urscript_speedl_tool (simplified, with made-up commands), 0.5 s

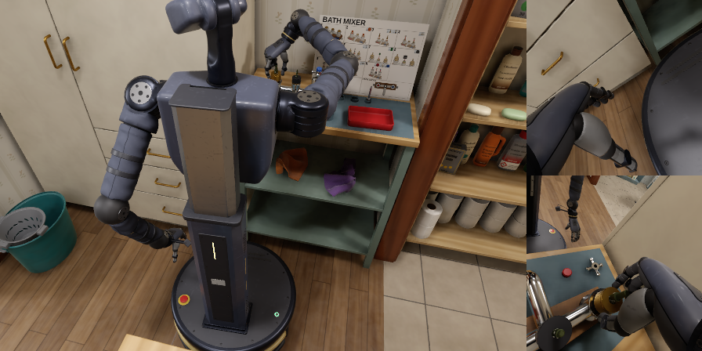R 58 700 1349, 1 100 0, -92 1 -40, 30, tips 17 16 124, 15 76 125, 6 45 63, -10 43 56, -22 42 51. L -335 1264 902, 0 100 0, -16 0 -99, 96, tips 15 12 123, 21 -106 124, 4 -106 125, -13 -107 122, -28 -104 102. Base. Camera 1673, 1 68 73, 100 -1 0

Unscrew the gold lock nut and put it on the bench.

right: speedl(in_tool([0.001, -0.001, 0.000, 0.00, -0.01, 1.86]), a=5)
right: rq_move(176)
right: set_thumb([0.000, 0.000, 0.000])
right: set_index([0.000, 0.000, 0.000])
right: set_middle([0.000, 0.000, 0.000])
right: set_ring([0.000, 0.000, 0.000])
right: set_little([0.000, 0.000, 0.000])
left: speedl(in_tool([0.000, 0.000, 0.000, 0.00, 0.00, 0.00]), a=5)
left: rq_move(0)
left: set_thumb([0.000, 0.000, 0.000])
left: set_index([0.000, 0.000, 0.000])
left: set_middle([0.000, 0.000, 0.000])
left: set_ring([0.000, 0.000, 0.000])
left: set_little([0.000, 0.000, 0.000])
set_base([0.000, 0.000, 0.000])
